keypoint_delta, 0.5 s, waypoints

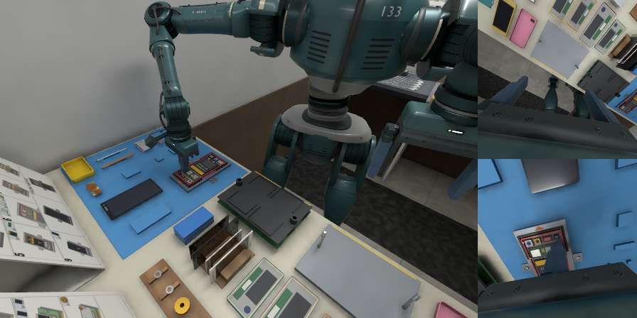R -161 503 578, 0 100 1, -72 -1 69, 0. L 297 260 283, 0 100 0, -92 0 40, 110. Base. Camera 532, 2 62 78, 100 -3 0

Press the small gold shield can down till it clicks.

R500512500503500497497500503 L499500500 B500500500
